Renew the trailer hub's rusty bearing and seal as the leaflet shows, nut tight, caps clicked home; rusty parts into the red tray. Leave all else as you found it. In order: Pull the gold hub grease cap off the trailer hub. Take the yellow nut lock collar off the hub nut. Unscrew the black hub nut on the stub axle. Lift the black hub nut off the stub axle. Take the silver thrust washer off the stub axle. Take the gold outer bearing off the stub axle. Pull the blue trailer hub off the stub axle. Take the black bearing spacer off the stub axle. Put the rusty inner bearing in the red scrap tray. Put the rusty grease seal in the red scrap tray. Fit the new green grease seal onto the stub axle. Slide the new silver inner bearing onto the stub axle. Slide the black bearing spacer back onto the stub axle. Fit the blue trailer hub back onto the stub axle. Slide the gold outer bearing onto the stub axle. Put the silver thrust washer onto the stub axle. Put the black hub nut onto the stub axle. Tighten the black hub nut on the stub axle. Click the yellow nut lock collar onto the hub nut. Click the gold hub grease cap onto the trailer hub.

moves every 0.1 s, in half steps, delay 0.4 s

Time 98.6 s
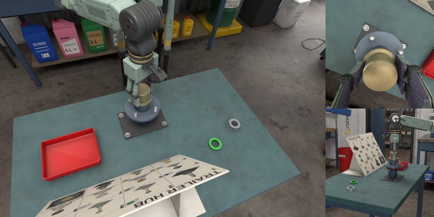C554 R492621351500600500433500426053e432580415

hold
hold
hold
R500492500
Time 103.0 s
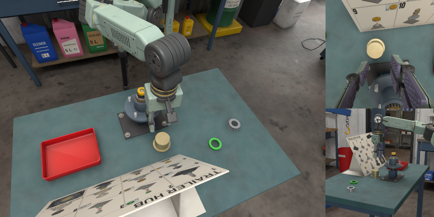C554 R506621327500600500402500481041e455579399

R482490584502554499500e444502545
R496510566503538501500e458506533
R502524541503522501500
R504534518
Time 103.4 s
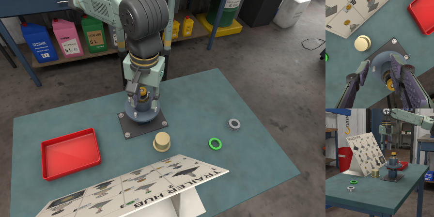C554 R495609337500600499406500535041e445575408

R501534506
R501526502
R500516500500500500474
hold
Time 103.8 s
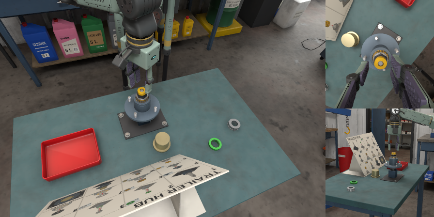C554 R492609350500600499421500561041e436575415

R500502500
hold
hold
hold
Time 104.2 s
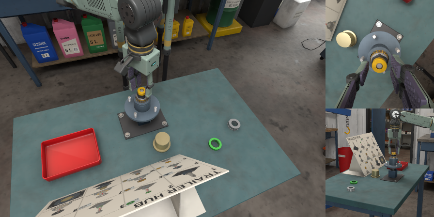C554 R492615351500600500421500562041e434577416

hold
hold
hold
hold
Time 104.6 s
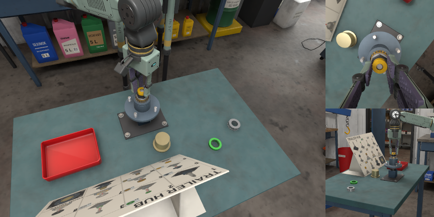C554 R493615351500600500421500562026e434577416

R500494500
R498486501
R498470501
R495462498
R478472486
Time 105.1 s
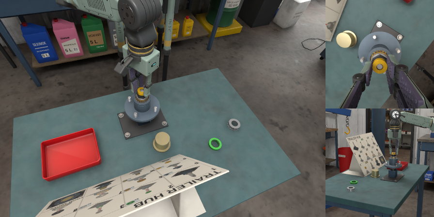C554 R493615351500600500421500562026e434577416

R458490473
R434512467
R416530473
R410546488
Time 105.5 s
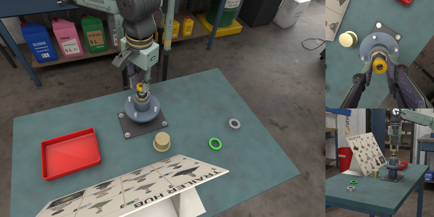C554 R492609351500600500421500561026e435575416

R414556501
R422564513
R431572522
R444580527
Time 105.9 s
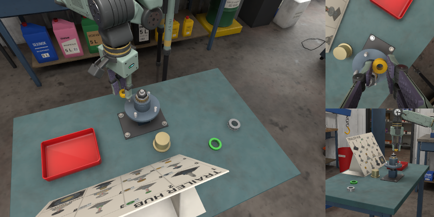C554 R477613345500600500421500562026e432578417

R454586529
R466592525
R476594520e467554524
R486588513e477548513
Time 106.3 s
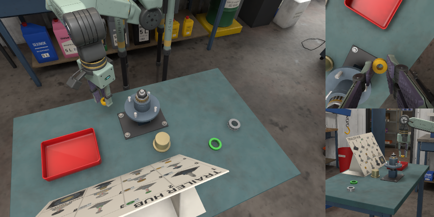C554 R461627348500600500421500562026e422585425

R494570507
R499548503
R500530500
R500518500
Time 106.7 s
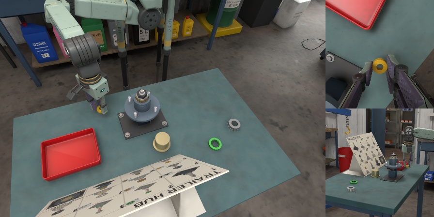C554 R455646352500600500421500562026e413595431

R500512500500500500512
hold
hold
hold
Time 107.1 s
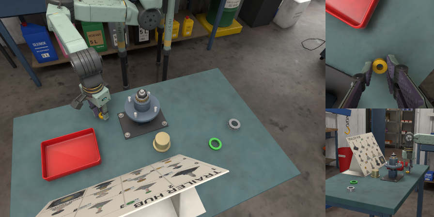C554 R454656353500600500421500562026e411601432

R500500500
hold
hold
R500482500500500500508
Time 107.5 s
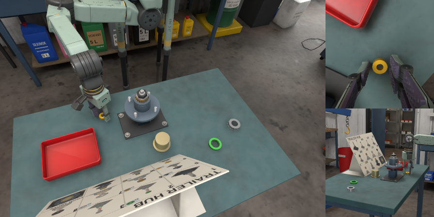C554 R454657353500600500421500562037e411601432

R503458501500504500500
R509430500500516500500
R517414499500528500500
R531408496500538500500
R543408497500546500500
R551410496500554500500
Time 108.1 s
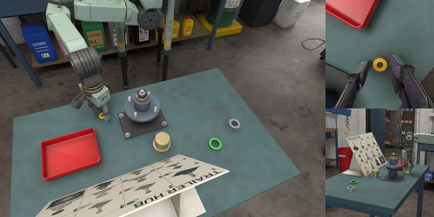C554 R454653353500600500422500562044e412599432

R556416496502556499500
R564420496502558499500e539460470
R569424496500558500500e539472466
R573432496500554500500e544472466
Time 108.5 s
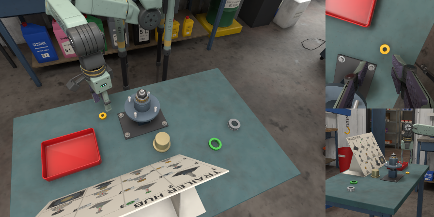C554 R460634353500600500441500580046e417588431

R578438496500550500500e546480458
R580456495500540500500e545486459
R568480494500530500500
R547502496500520500500
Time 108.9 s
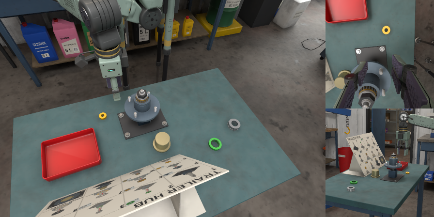C554 R473617352500600500478500598046e425578425

R528512498499512498500
R511512499
R503506501
hold
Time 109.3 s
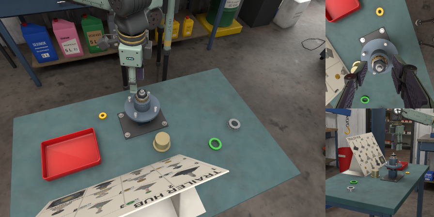C554 R489608351500600500508500600046e435574418

R500500500
R499502498
R500516500
R500532500500502500500
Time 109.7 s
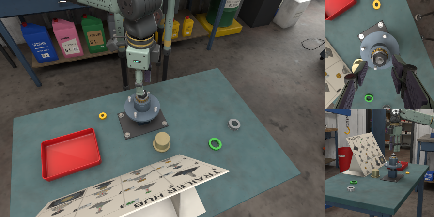C554 R492609351500600500514500599046e436574417

R500536500
R500530500
R500522500
R500514500
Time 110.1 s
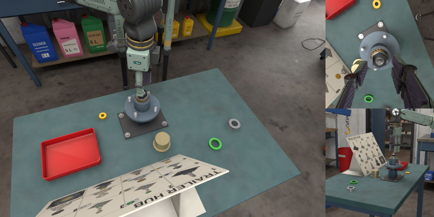C554 R493612351500600500513500599046e435574417

R500506500
R500502500
R500500500500500500473
hold
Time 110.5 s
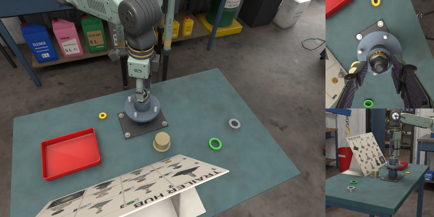C554 R493618351500600500514500599046e434577416

hold
R500500500
hold
hold
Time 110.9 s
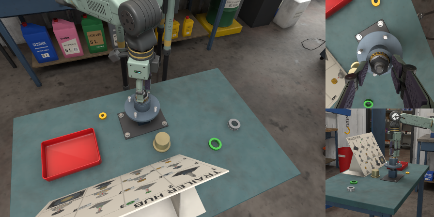C554 R493618351500600500514500599042e433577416

hold
hold
hold
hold
